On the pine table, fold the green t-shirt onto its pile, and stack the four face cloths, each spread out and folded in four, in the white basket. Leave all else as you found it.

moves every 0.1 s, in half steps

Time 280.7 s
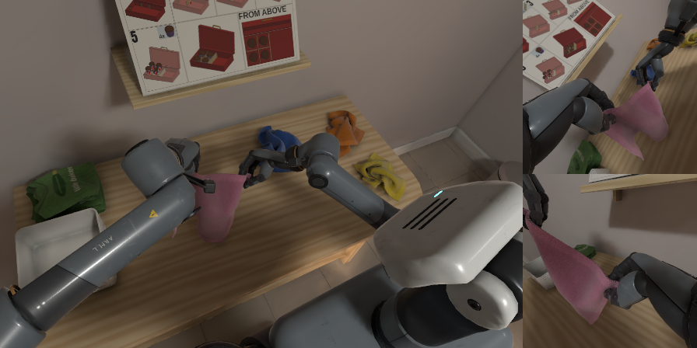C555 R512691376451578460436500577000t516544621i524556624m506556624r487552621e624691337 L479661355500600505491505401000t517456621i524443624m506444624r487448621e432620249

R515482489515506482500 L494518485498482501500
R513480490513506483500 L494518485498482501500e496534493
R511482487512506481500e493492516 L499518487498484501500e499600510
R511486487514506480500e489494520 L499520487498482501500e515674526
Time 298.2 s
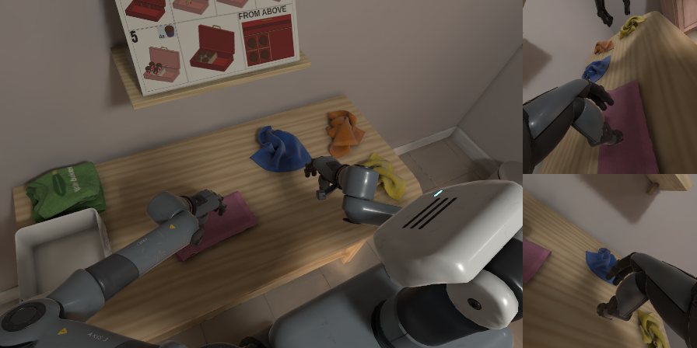C555 R564708393496599510469489594049t516514623i527580625m506580624r484580621e658667332 L488730367504600505437506423053t516488624i527418625m506418625r484418621e436648271

R532484521494506497500 L508514518496524505500
R532486521494506497500 L506512515496522505500
R532488521494506497500 L504516511498520504500
R531488519495506498500 L504518511498518504500
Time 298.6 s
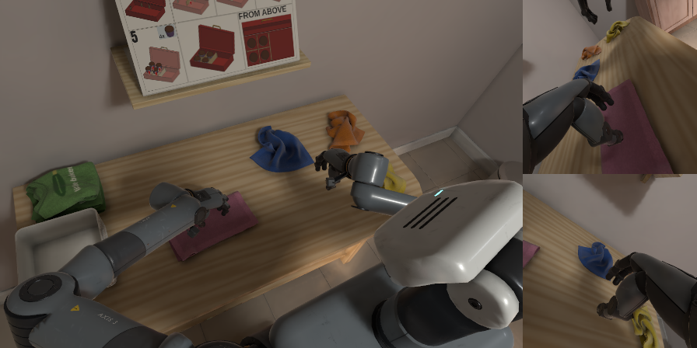C555 R571705397498600505473494596049t516514623i527580625m506580624r484580621e661663332 L490733370502600502425503434053t516488624i527418625m506418625r484418621e439645281

R529488518495506498500 L503522510497516502500
R527488515495506498500e509478504 L503522510498516501500
R524490514496504498500 L504524507499514503500
R520492514496502498500 L504524507499512503500
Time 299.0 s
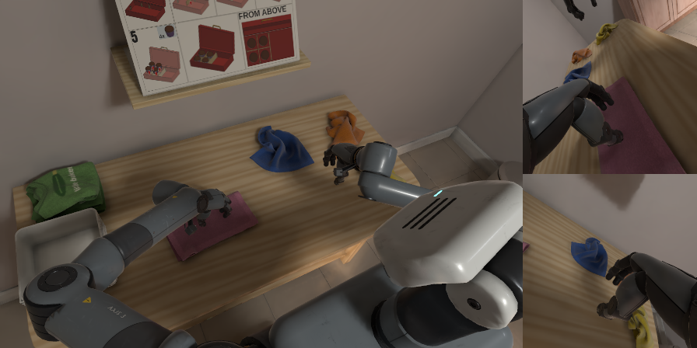C555 R577703400500600502476498597049t516514623i527580625m506580624r484580621e663658332 L491738372501600500418501443053t516488624i527418625m506418625r484418621e442649285

R516492512496502498500 L503520505498510501500
R514494508497504499500 L502514503500508500500
L501508502
hold
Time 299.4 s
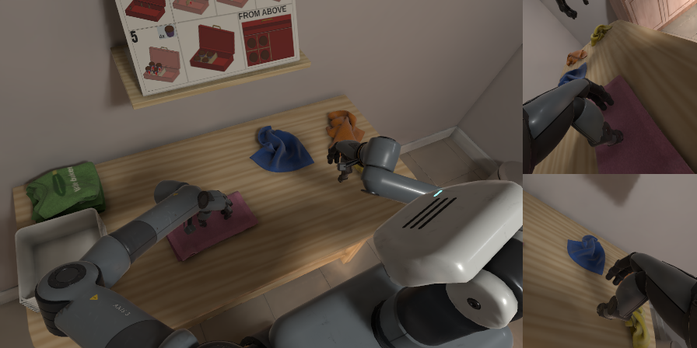C555 R579702402500600500478500598049t516514623i527580625m506580624r484580621e664657332 L491741373500600500415501447053t516488624i527418625m506418625r484418621e444651288

hold
R500498500
hold
L500500500
L500504500
L499506498
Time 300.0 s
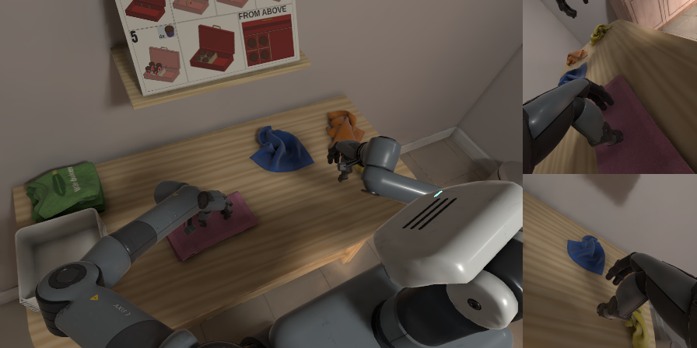C555 R579701402500600500478500598049t516514623i527580625m506580624r484580621e664657332 L491741373500600500415501447053t516488624i527418625m506418625r484418621e444652288

L499508498
L500508500
L503506501
L500506500
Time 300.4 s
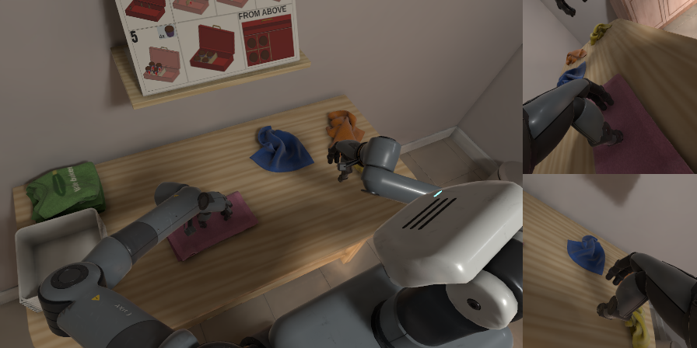C555 R579701402500600500478500598049t516514623i527580625m506580624r484580621e664657332 L491743373501600500415501447053t516488624i527418625m506418625r484418621e445652288

L500508500
L500508500
L500506500
L499506498
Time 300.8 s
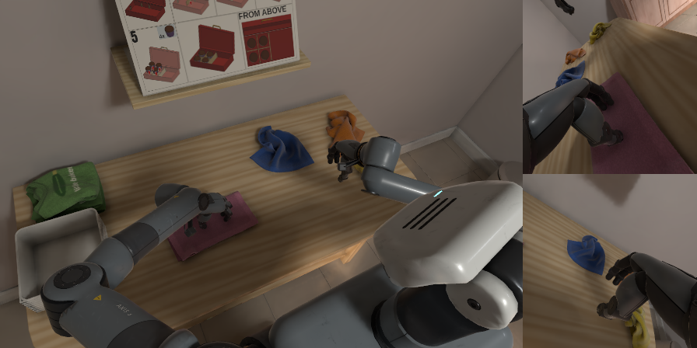C555 R579701402500600500478500598049t516514623i527580625m506580624r484580621e664657332 L491744373501600500415501447053t516488624i527418625m506418625r484418621e445653288

L499508498
L500508500t501497500i500502500m500501500r500505500
L500508500498500501500t501491500i500505500m500503500r501506500
L499508498t501485498i499508499m500504499
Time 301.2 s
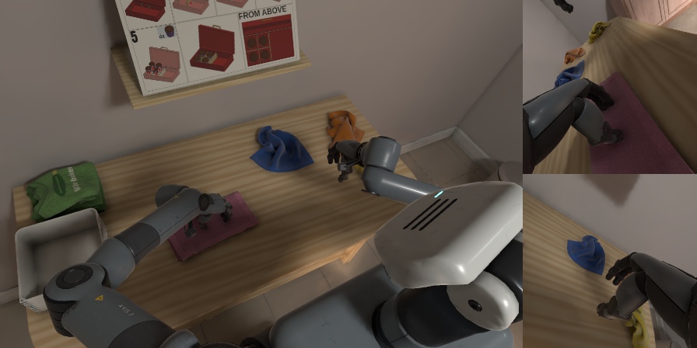C555 R579701402500600500478500597049t516514623i527580625m506580624r484580621e664657332 L491745373500600500415500447048t517484624i527420625m506419625r485423621e446654288

Lt501484498i499509499m500505499r500503500
Lt501490498m500505499r500504500
Lt500497500m500504500r500505500
L499506498t500501500i500502500
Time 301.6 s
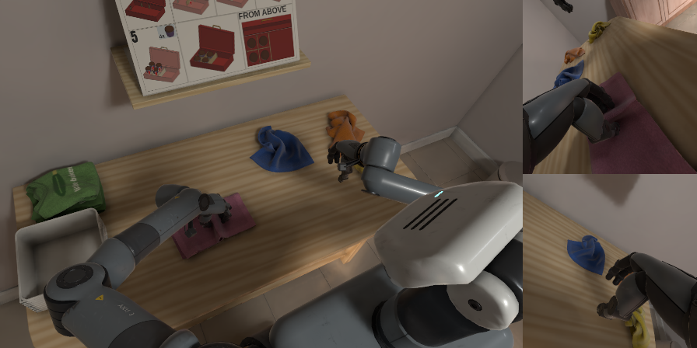C555 R579701402500600500478500598049t516514623i527580625m506580624r484580621e664657332 L491745373500600500415500447031t517473622i526427624m506425623r485427621e446654288

Lt500505501i500499501m500500501r500499500
L499508498t500509501i500496501m500498501r500496500
R498500501 Lt499510502m500497501r500495500
Lt499510501i500495500
Lt499509501i500495500m500497501r500498500
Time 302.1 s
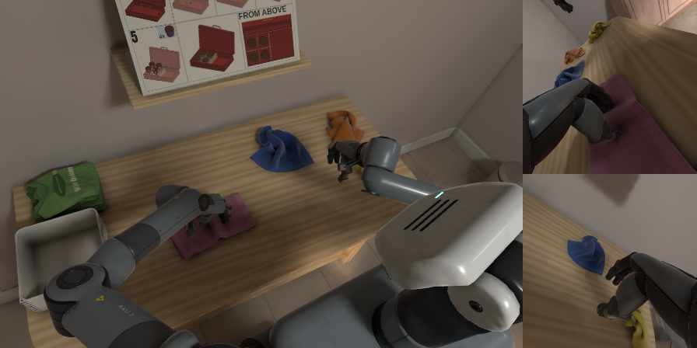C555 R579701402500600500478500597049t516514623i527580625m506580624r484580621e664657333 L491745373500600500415500447039t517480623i526425624m506424624r485424621e446654288

Li500495500
L499506498t500506501
R500500500 Lt500497500i500501500m500500501r500505500
L499508498t501490499i500505500m500502500
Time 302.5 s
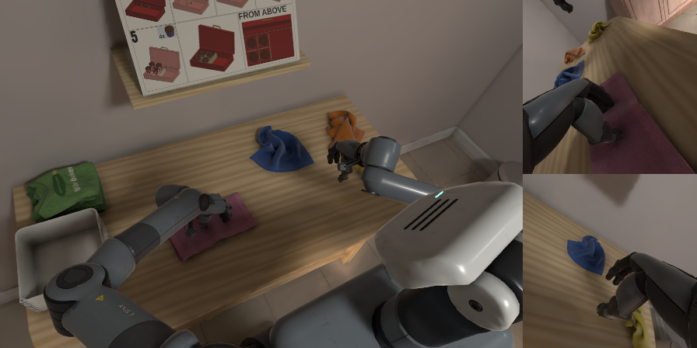C555 R579701402500600500478500598049t516514623i527580625m506580624r484580621e664657332 L491745373500600500415500447045t516485624i526422624m506423625r485424621e446654288

Lt501482497i499509499m500504499r500505500
Lt502479496i499511499m500506499
Lt502478495i499512498m500507499r500503500
Lt501489497m500506499r500504500
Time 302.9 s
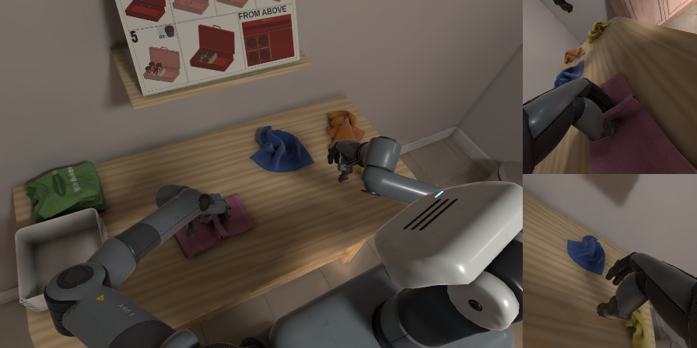C555 R579701402500600500478500598049t516514623i527580625m506580624r484580621e664657332 L491746373500600500415500447018t518465621i525432624m506428624r485429621e446654288

Lt500495499m500505499r500505500
Lt500502501i500502500m500503500r500505500
L499508498t499505502i500501501
R498500501 L496508498t499506502i500500501m500501501r500503500
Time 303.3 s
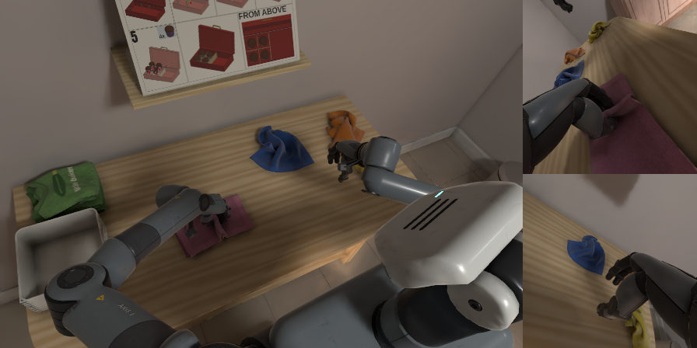C555 R579701402500600500478500598049t516514623i527580625m506580624r484580621e664657332 L491746373500600500415500447013t518463621i525435623m506432623r486434621e446655288

Lt499506502i500499501r500503500
L496508498
Lt500504501
Lt500505501i500498500r500498500
Lt500506502i500499501m500501501r500497500
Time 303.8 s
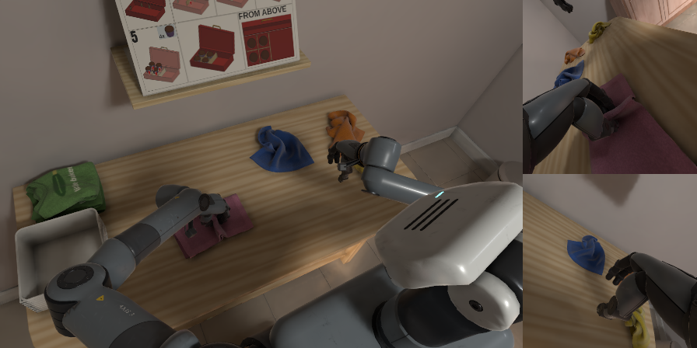C555 R579701402500600500478500598049t516514623i527580625m506580624r484580621e664657333 L491746373500600500415500447018t517468622i525435624m506432624r486436621e446655288

Lt500507502i500498501m500502501r500496500
Lt500502502i500501501m500504501r500501500
L496508498t501491498i500504499m500503499r500504500
Lt502480494i499510497m500506498r501506500
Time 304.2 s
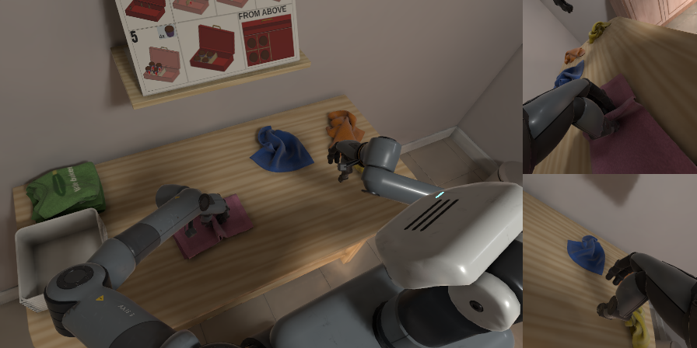C555 R579701402500600500478500598049t516514623i527580625m506580624r484580621e664657333 L491745373500600500415500447014t517467623i525437624m506435624r486436621e446654288

L499508498t502479493i499511497m500506498r500505500
Lt502482493i499510497m500506498
hold
L499508498t503475488i499515494m500508497r500502500
Lt503474488i499516494m500509497
L499506498t504473486i499517493
Lt504473486i499518493m500510496
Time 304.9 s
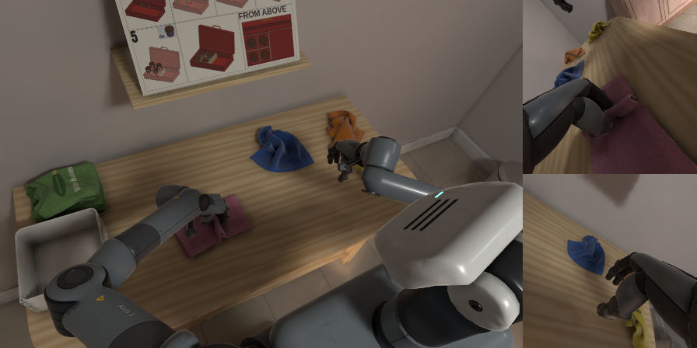C555 R579701402500600500478500597049t516514623i527580625m506580624r484580621e664657333 L491746373500600500415500447005t518460621i525439624m506437624r486441621e446655288

Lt504472486r500501500
L499508498
Li498519493r500502499
Lm500511496
L499506498
Lt504472485i498520492r500501500
Lt504471485r500501500
L499508498m500511496
hold
Lr500501500
hold
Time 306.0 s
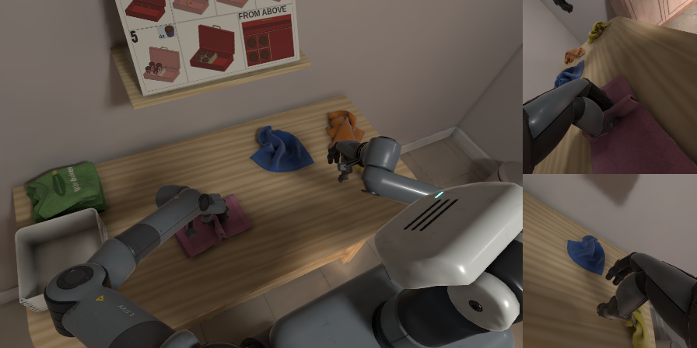C555 R579701402500600500478500598049t516514623i527580625m506580624r484580621e664657333 L491746373500600500415500447005t518460621i525439624m506438624r487443621e446655288

L500500500500500500500
L499498498
L497494499
L499488498r500501500
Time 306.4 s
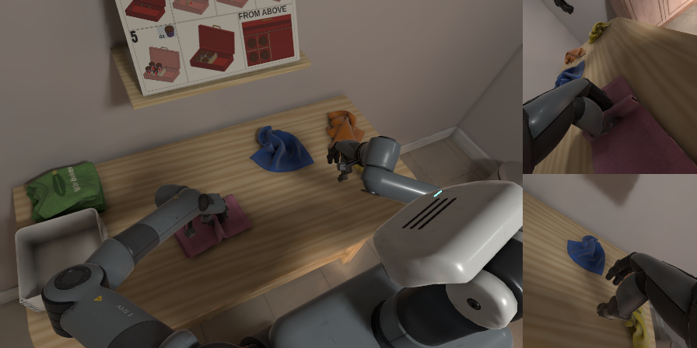C555 R579701402500600500478500598049t516514623i527580625m506580624r484580621e664657333 L491744373500600500415500447005t518460622i525439624m506438624r487443621e445654288

L500482500
L500478500
L498474501
L500474500498500501500
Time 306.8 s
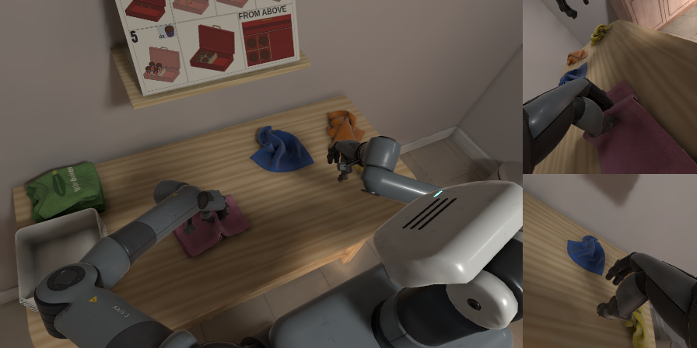C555 R579701402500600500478500597049t516514623i527580625m506580624r484580621e664657333 L491740373500600500415500447005t518460622i525439624m506438624r487444621e444652287

L500474500
L500474500
L500474500t504470485m500511496
L499474498
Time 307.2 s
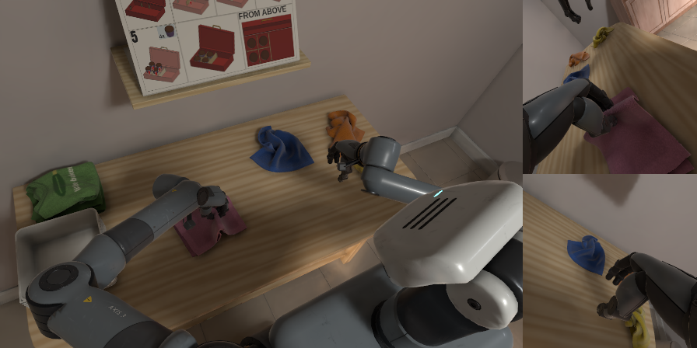C555 R579701402500600500478500597049t516514623i527580625m506580624r484580621e664657333 L491734373500600500415500447005t518460622i525439624m506438624r487444621e442649286

L499472498i498521492
L499470498500498500500t504470484m500512495r500501500
L499468498e491476496
L497468499500498500500t504469484i498522491r500502500
